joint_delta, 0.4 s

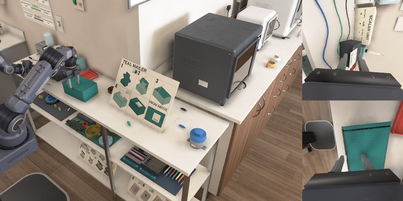R joints -12 60 18 67 -35 70 -53, 557 -12 957, -5 0 -100, 100 6 -5, 54. L joints 27 35 -2 124 -30 -47 80, 532 320 955, 90 -7 -43, 43 -3 90, 32. Torso joints 566. Base. Camera -254 -1287 1937, 62 49 -62, 62 -79 -1

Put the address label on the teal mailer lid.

R499480514416517573448460 L500501500500500499500500 B500500500
